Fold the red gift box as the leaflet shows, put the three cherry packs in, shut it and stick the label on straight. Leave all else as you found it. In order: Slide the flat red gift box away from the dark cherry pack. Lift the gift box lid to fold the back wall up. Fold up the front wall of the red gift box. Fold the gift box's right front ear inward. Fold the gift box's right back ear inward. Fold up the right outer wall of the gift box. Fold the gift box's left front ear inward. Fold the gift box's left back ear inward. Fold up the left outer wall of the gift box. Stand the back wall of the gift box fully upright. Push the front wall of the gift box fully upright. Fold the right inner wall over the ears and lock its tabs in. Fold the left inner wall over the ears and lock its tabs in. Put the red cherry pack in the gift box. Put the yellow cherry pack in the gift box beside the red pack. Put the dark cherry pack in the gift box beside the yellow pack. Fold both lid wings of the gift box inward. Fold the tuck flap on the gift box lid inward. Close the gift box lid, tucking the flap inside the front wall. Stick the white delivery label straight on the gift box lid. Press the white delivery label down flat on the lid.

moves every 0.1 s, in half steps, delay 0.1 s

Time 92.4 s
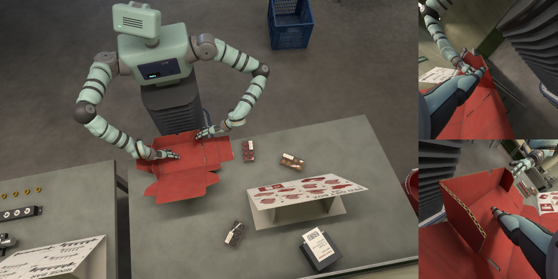C564 R411821373484599496597517517026t546587563i523620581m504630584e358714384 L479814402481598496596519520025t547413562i523380582m503371585e543770470

L546498512499484511500m500500501
R493510504500502510500m499480518 L582500500503482513500
Rm499479518 L608504481509486511500
L609508462511488507500
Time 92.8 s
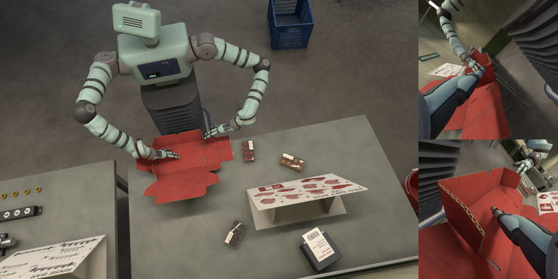C564 R411820374483599496597517516025t546587563i523620581m503630585e358714384 L495814401473596496591527531025t547413562i523380581m503371586e545768477

R492512499m499480517 L592514445513490503500
L555516429512492498500
Rm499479517 L524516416512494495500
L513516412512494493500
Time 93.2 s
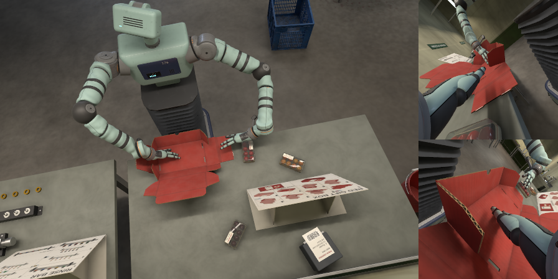C564 R411821373484599496597517517025t546587563i523620581m504630585e357714384 L510819384472596504589525539025t547413562i523380581m503371586e542769463

L510518411514494491500
Rm498478518 L510518411512494490500
L508516416511494491500
L498512437511494494500
